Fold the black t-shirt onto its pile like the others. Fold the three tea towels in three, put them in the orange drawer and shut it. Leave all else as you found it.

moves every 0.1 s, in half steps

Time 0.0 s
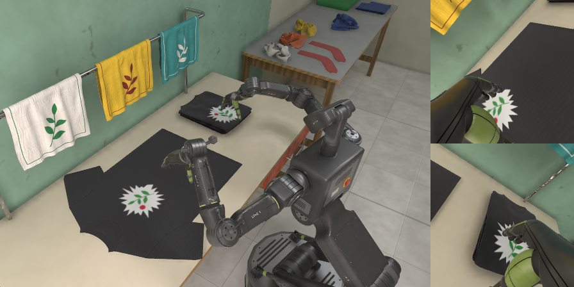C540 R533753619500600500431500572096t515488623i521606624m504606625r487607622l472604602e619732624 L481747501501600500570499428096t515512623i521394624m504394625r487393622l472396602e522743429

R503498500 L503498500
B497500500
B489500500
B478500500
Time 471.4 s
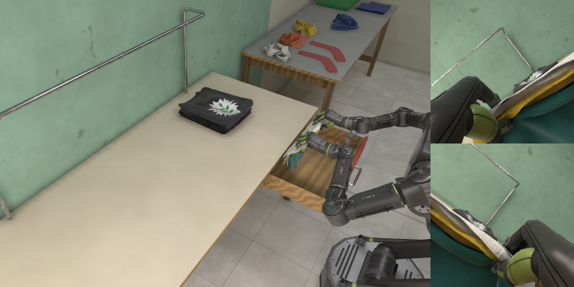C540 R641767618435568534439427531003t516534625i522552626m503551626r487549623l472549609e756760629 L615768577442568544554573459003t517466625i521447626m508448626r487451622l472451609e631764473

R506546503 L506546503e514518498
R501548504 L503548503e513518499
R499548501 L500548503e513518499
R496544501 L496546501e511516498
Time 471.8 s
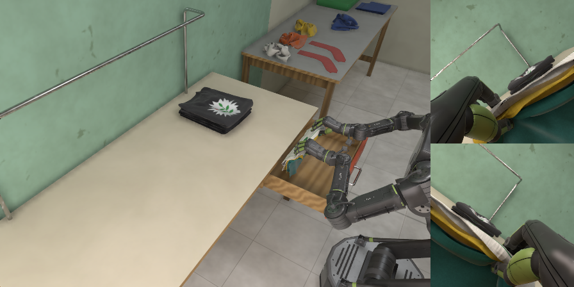C540 R641778619435568534439427531003t516534625i522552626m503551626r487549623l472549609e758764626 L615779579442568544554573459003t517466625i521447626m508448626r487451622l472451609e634769472

R496540501 L494540503e510512499
R497524500 L496524501
L499504499
hold
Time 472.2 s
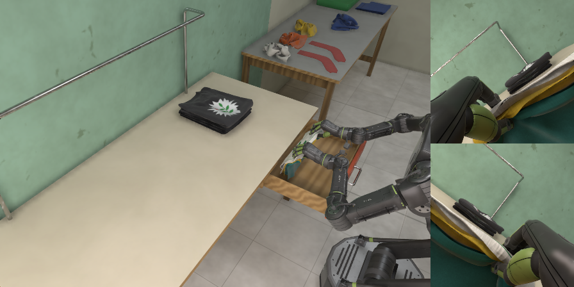C540 R640783620435568534439427531003t516534625i522552626m503551626r487549623l472549609e758766625 L615783579442568544554573459003t517466625i521447626m508448626r487451622l472451609e636770472

hold
hold
hold
hold
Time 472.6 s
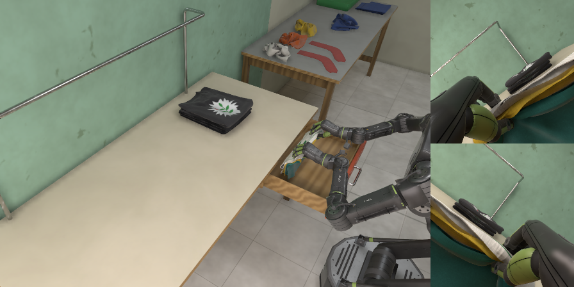C540 R640782620435568534439427531003t516534625i522552626m503551626r487549623l472549609e758766625 L614783579442568544554573459003t517466625i521447626m508448626r487451622l472451609e636770472

R500496500 L499496496
hold
hold
L501498499
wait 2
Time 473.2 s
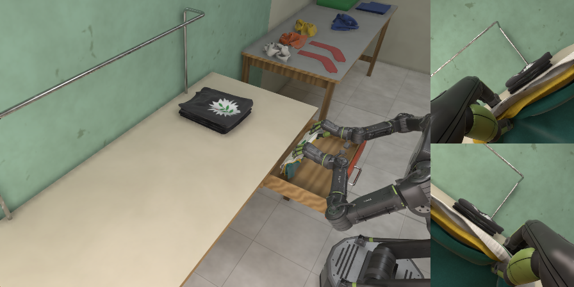C540 R640782620435568534439427531003t516534625i522552626m503551626r487549623l472549609e758766625 L614783579442568544554573459003t517466625i521447626m508448626r487451622l472451609e636770472

hold
R491500502501500504500 L493500504503500503500
R488502505504500507500 L487504506505500506500
R506508495503500506500e507504496 L506510495
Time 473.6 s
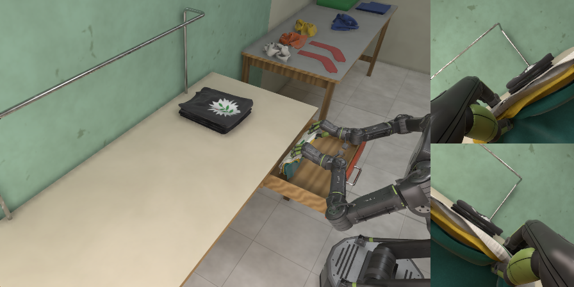C540 R639783621433566535442425530003t516534625i522553626m503551626r487549623l472549609e758767624 L613784580440566546552575460003t517466625i521447626m508448626r487451622l472451609e636771472

R529512479 L529514479
R544516471499500499500 L544516471499498499500
R547518471499500496500 L547518471497500497500e511514485
R542522472497500494500 L542522472496500496500e509510486
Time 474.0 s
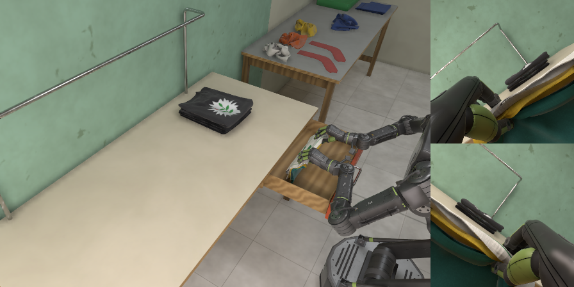C540 R648787615434567534440426531003t516534625i522552626m503551626r487549623l472549609e764767623 L622788574441567545553574459003t517466625i521447626m508448626r487451622l472451609e639774469

R537522475496500493500 L535522476495500494500
R521512484 L522514485
hold
R501498499 L500498497
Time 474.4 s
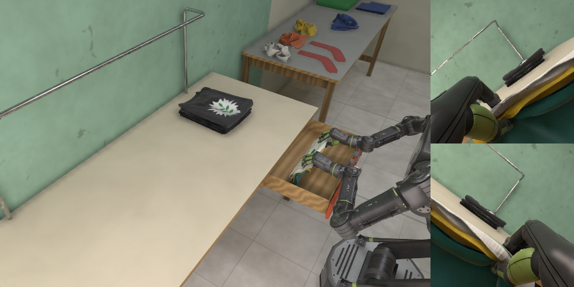C540 R652790613436569533439428532003t516534625i522552626m503551626r487549623l472549609e767767622 L626791572442569544555572458003t517466625i521447626m508448626r487451622l472451609e641775467

hold
hold
hold
hold
hold
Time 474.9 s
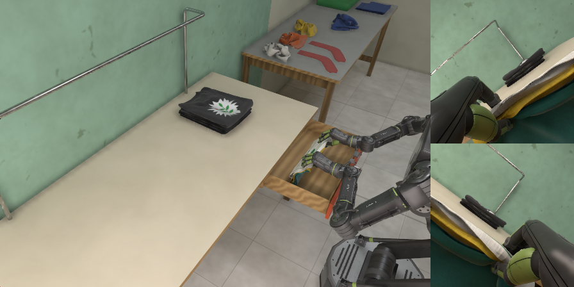C540 R652790613436569533438428532003t516534625i522552626m503551626r487549623l472549609e767767622 L626791572442569543555572458003t517466625i521447626m508448626r487451622l472451609e640775467

R513508491497500494500 L513510491497500494500
R525520483495500488500 L525520483493500490500
R529526479495500488500 L531526480492500488500
R528526480495500488500 L528528480491500490500
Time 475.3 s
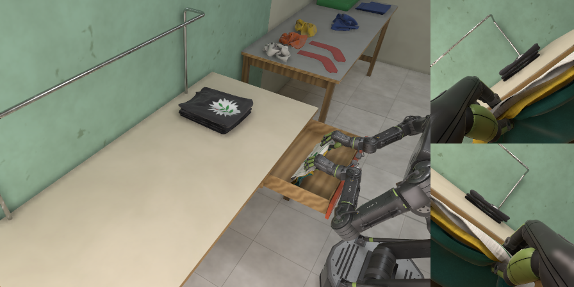C540 R656794610440574531434433534003t516534625i522552626m503551626r487549623l472549609e769767622 L630795569447574541559567455003t517466625i521447626m508448626r487451622l472451609e642777466

R523528484492500485500 L523530484489500488500
R519528485492500485500 L518528487491500487500e504504499
R510518491496500490500 L512518492495500491500
hold
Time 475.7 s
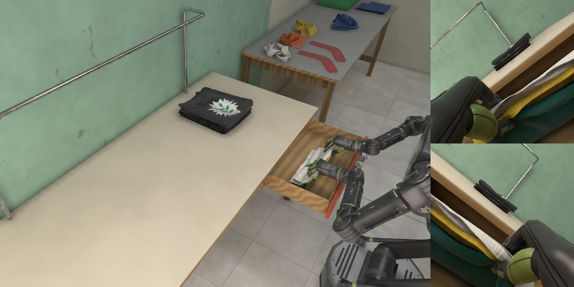C540 R660801607447581527428441537003t516534625i522552626m503551626r487549623l472549609e770767622 L634802566453581536564559451003t517466625i521447626m508448626r487451622l472451609e643778465

R501498499
hold
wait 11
R499512499497500497500 L500512497497500497500
R499524499496500493500e491500502 L499524499495500494500
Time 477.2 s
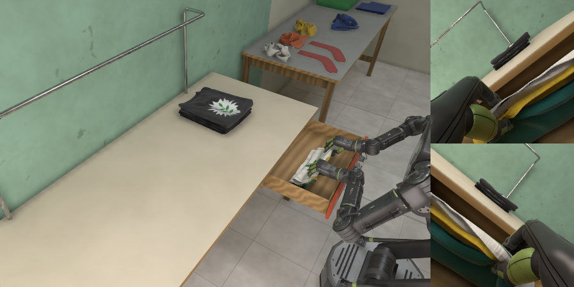C540 R660802607448581527428442537003t516534625i522552626m503551626r487549623l472549609e770767622 L634803566454581535565558451003t517466625i521447626m508448626r487451622l472451609e644778465

R497528500495500491500 L497528500495500491500
R496526501496500493500 L496526501495500491500
R493524501496500493500 L494526503495500491500
R494522503496500493500 L493522504495500494500
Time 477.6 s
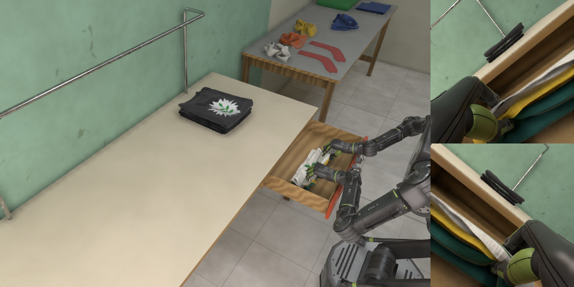C540 R659808608453585524424448539003t516534625i522552626m503551626r487549623l472549609e768768622 L634809567459585532568552448003t517466625i521447626m508448626r487451622l472451609e644779465

R494518503497500494500 L493518504e497496508
R494514503 L494512503499500499500
R496508501 L497508500
L499504499
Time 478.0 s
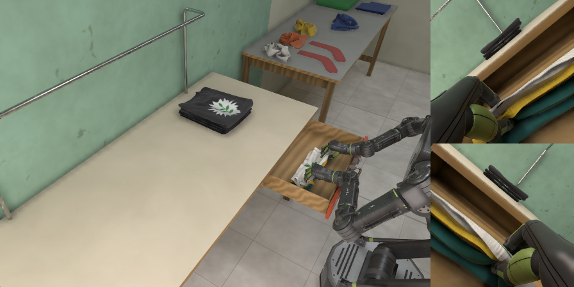C540 R658811608455587523423450540003t516534625i522552626m503551626r487549623l472549609e767769621 L633812568460586530569550447003t517466625i521447626m508448626r487451622l472451609e644779466

Rr502493496
hold
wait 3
R506492497499500499500 L503494494499500499500
R510484493499500496500 L510486491497500497500
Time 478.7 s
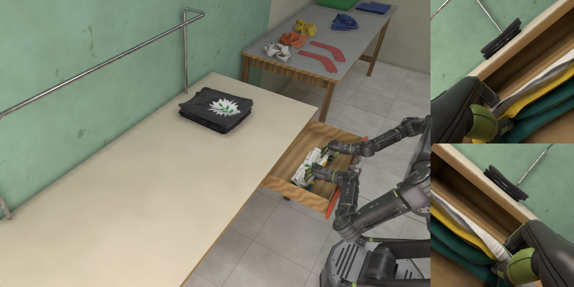C540 R659811608456587522423450540003t516534625i522552626m503551625r487547622l472549609e767768622 L633811567460587530569550447003t517466625i521447626m508448626r487451622l472451609e644778466

R515484489497500494500r501495498 L516486488496500496500
R520486487496500493500 L520488487496498493500
R523492484496500493500 L523492484495500491500
R525498483498500491500 L523498484493500493500
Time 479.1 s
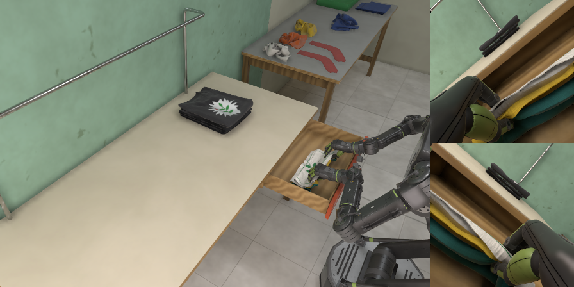C540 R663808606460589520421455541003t516534625i522552626m503551625r487547622l472549609e769766623 L637809565465589527571545446003t517466625i521447626m508448626r487451622l472451609e644779465

R525506483496500490500 L523506484493500493500
R522510485495500491500 L522510485496500493500
R520512487496500493500 L520512487496500493500
R516510488e504496502 L518512487496500496500e501502499
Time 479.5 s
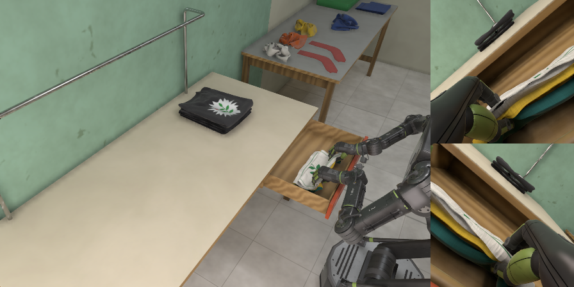C540 R668811602466592517418462542003t516534625i522552626m503551625r487547622l472549609e771766623 L642812561469592524574539444003t517466625i521447626m508448626r487451622l472451609e646780464

R509504492499500499500
hold
L501498499
hold
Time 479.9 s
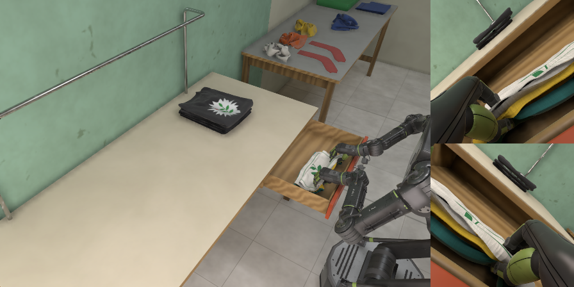C540 R669812602466593517418462542003t516534625i522552626m503551625r487547622l472549609e771765623 L643813561470593523574538444003t517466625i521447626m508448626r487451622l472451609e646780464

hold
hold
L500500500
R500500500
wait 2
R500498497
hold
Rt503536484i498481492m502495497r500501500l498505501 Lt502464484i498519492m497508496r500497501l498495501
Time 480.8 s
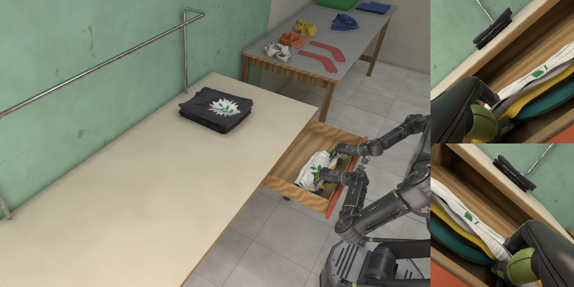C540 R669812602466593517418462542003t516534625i521552626m503551625r487547622l472549609e771765623 L643813561470593523574538444003t517466625i521447626m508448626r487451622l472451609e646780464

R501496499t499506499i500509502m500519503r498524505l494522503 L500496497t499495499i500491502m497487502r499480504l495477503
R501492499t499468501i500537502m500544503r498548503l497545498 L500494497t498533501i500463502m499455502r498453502l497454498
R501492499t500456499i501550498m500547500r498551499l502543494 L500494497t499545499i500451498m499452500r500450498l502455494
R500492497t500454497i500543495m501533498r501535496l504527493 L501494499t500546497i500458496m499464498l504469491
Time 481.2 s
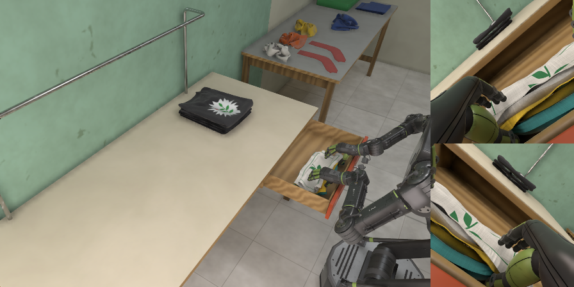C540 R669811602466593517418463542076t515503627i521592628m504594628r485596625l470593608e771765623 L644812561470593523574538444077t515498626i521407628m505405628r485403624l469405607e646780464

R500492497m501518496r503516496l503511495 L501492499499500499500t500524495m499482496r502484496l504488494
R501494499t500491498i500507498r503507498l502507497 Lt500508498r502494498l502494496
R503498497l501507497 L501496499r501497499
R502500496500500497500r500502499l500507496 L503498497
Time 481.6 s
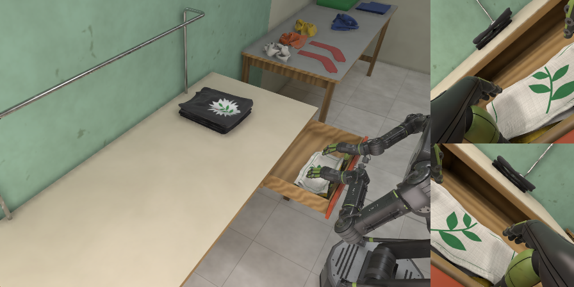C540 R670810601467593517418463542096t515488623i521606624m504606625r488607622l472601604e771764624 L644811560470593522574537444096t515512623i521396625m504394625r487393622l473399604e645780465

Ll499496498
L500500497
R501498499 L500500497
hold
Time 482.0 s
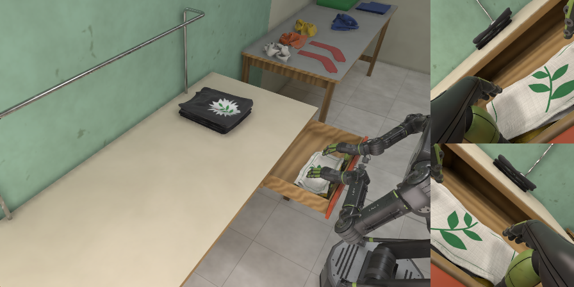C540 R670810601468593517417463542096t516488623i521606624m504606625r487607621l472601604e771765624 L644811560470593522574537444096t515512623i521396625m504393625r487393621l472396602e645780464

R503500497 L501500499
L501500499500500497500
hold
L500498497
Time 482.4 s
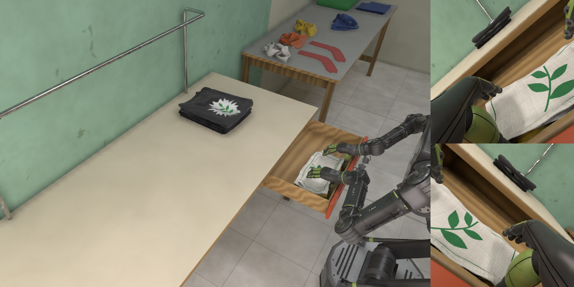C540 R670811601468593517417463542096t516488623i521606624m504606625r487607621l472601604e771765624 L644812560472593522574536444096t515512623i521396625m504393625r487393621l472396602e646780464

R501498499499500499500
L503498497
R500498497
L501500499
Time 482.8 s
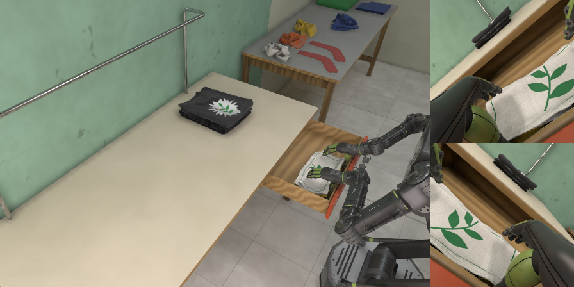C540 R670811601468593516417464543096t516488623i521606624m504606625r487607621l472601604e771764624 L645812560472593522574536444096t515512623i521396625m504393625r487393621l472396602e646780464

hold
hold
R501498499
L500498497499500499500
hold
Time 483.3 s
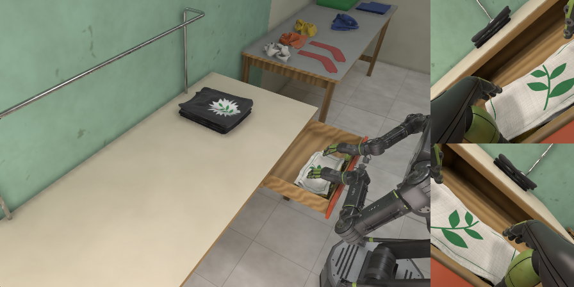C540 R671811601468593516417464543096t516488623i521606624m504606625r487607621l472601604e771764624 L645812560472594521575535443096t515512623i521396625m504393625r487393621l472396602e646780464

hold
hold
R500500497499500499500
hold
R500498500
